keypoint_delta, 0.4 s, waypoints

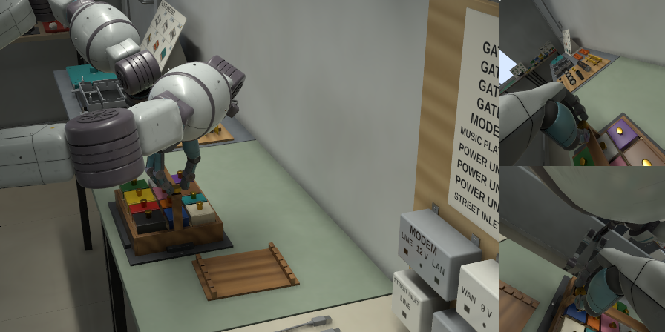R -177 689 1492, 0 100 0, -96 0 -27, 15, tips 20 41 152, 34 76 154, 8 76 153. L -262 689 1737, 0 100 0, 18 0 -98, 17, tips 22 -40 153, 33 -77 154, 9 -77 154. Base. Camera 1708, -1 40 92, 100 2 0

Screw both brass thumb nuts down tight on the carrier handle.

R499500499486500485513500516t503517495i499490497m500493497 L499499501486500516514500482t501481494i499508497m500508497 B500500500
